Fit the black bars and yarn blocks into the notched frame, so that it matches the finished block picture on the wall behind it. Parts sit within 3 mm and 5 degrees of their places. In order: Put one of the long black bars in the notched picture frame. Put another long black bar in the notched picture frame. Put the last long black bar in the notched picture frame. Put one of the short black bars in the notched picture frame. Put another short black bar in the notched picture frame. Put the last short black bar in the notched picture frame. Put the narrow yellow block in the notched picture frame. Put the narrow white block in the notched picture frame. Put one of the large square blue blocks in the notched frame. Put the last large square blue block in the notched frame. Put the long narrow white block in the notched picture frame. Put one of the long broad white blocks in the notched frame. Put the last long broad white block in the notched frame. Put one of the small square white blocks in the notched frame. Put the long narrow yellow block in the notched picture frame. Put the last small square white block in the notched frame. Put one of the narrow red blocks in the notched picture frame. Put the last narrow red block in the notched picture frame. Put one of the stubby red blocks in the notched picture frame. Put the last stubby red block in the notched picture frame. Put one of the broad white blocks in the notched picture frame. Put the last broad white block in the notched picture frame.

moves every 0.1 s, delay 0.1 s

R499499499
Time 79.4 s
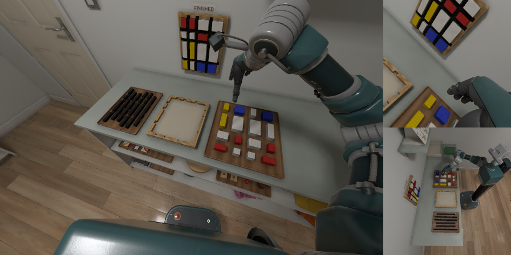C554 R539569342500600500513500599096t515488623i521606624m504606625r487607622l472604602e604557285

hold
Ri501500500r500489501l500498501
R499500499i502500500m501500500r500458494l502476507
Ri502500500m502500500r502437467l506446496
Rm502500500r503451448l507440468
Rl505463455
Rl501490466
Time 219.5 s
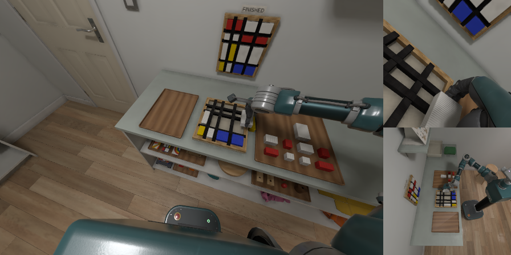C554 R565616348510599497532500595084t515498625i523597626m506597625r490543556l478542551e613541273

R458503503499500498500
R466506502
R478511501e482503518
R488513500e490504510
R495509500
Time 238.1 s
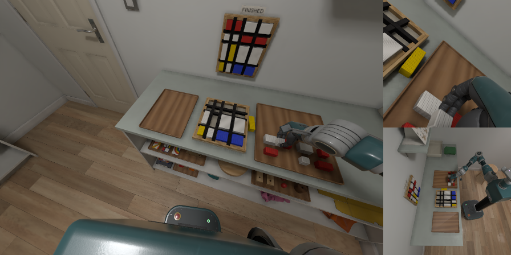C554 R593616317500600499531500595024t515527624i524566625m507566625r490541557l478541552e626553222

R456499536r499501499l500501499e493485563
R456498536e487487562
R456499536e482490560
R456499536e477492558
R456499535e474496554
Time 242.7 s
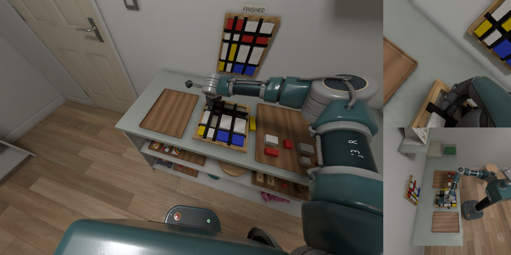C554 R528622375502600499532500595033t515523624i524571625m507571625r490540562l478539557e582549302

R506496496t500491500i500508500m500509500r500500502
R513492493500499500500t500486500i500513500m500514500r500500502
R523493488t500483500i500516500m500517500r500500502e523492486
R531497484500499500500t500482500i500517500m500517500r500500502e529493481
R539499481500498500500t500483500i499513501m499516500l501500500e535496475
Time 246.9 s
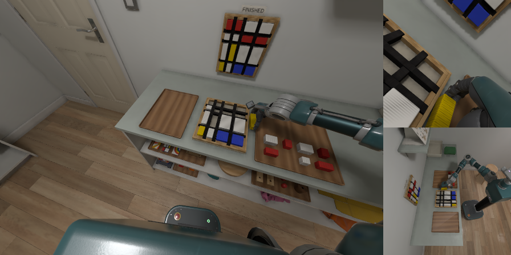C554 R581624350500600500523500597084t515498625i524597626m506597626r490540559l479540553e620550260

R470476501r500501498l500501498
R456487502500502500500
R449496503499503500500
R448498503500503500500r499502499l500501499e478496536
R448499502500502500500e475496536
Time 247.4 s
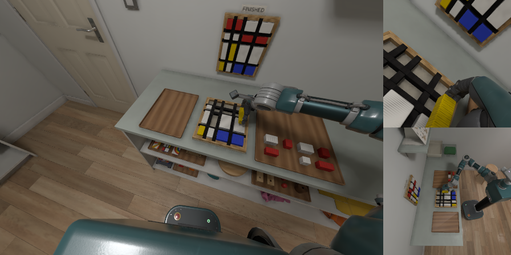C554 R562616352500600499526501597084t515498625i524597626m506597626r490541557l479541551e615545269

R449499502500502500500e473498535
R454500502500502500500e472500532
R459501502500502500500
R466505501500502500500
R473510500
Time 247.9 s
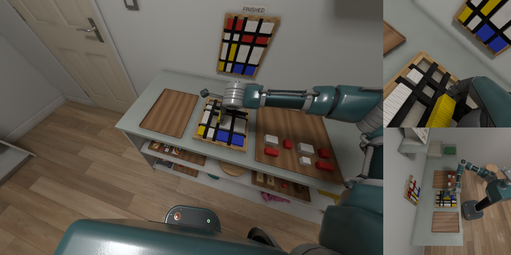C554 R537617353500600499530501595084t515498625i524597626m506597626r490542556l478542551e600544290

R484513500
R492513499
R497508499
hold
hold
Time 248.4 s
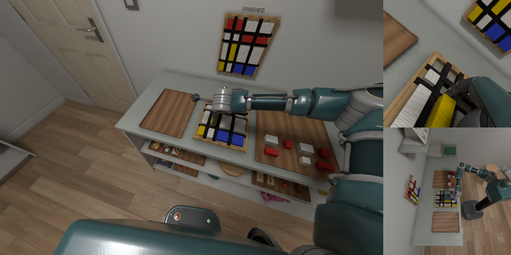C554 R533622353500600499531501595084t515498625i524597626m506597626r490542556l478542551e596548293

R499499499500501500500
hold
hold
R499501499501499499500
R499503499501499497500
R499504498
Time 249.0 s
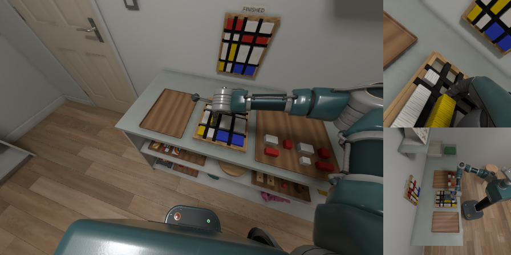C554 R533622353500600500531500595084t515498625i524597626m506597626r490542556l478542551e596548293

R499504499
R499505499
R499505499
R499506499e499502501
R499506499e499500501
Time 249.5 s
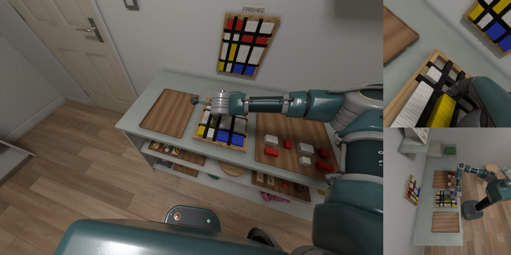C554 R533625353502600500530499595084t515498625i524597626m506597626r490542556l478542551e595549294

hold
hold
hold
Rt500509501i500496501m500495500
Rt499500500i500500501m500500501
Rt500499500i500501500m500501500
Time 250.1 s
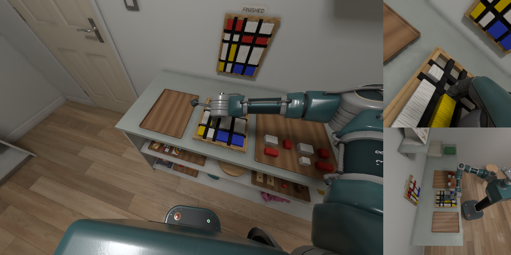C554 R533627353502600500531499595085t515498625i524597626m506597625r490542556l478542551e595550294

R499500500t500499500i500501500m500502500
Rt500499501i500502500m500502500
R499499500t500499500m500502500
R499497500m500502500
R499495500
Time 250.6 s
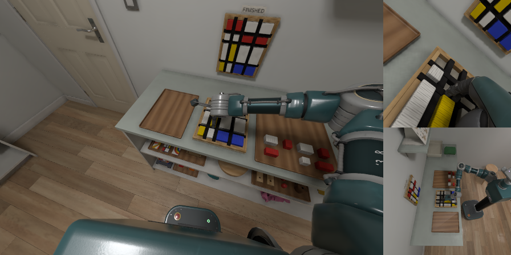C554 R533627353502600500531499595091t515494625i524600626m506599626r490542556l478542551e595550294

R499491499t500499500r500500503l500499504
R499489498r500499504l500499503
R499492499r500500505l501498505
Ri500501500r500500504l500500503
R499499499r500500504l500500503
